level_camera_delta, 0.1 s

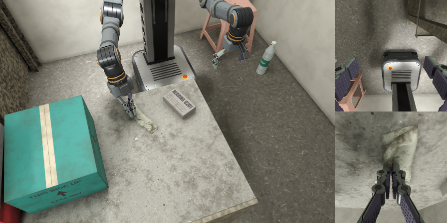R -132 777 505, 24 92 -32, 82 -2 57, 2. L 261 762 738, 0 100 0, -95 0 -32, 106. Camera 1590, 1 84 55, 100 -1 0

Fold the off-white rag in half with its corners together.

R499506500506488490498 L500500500
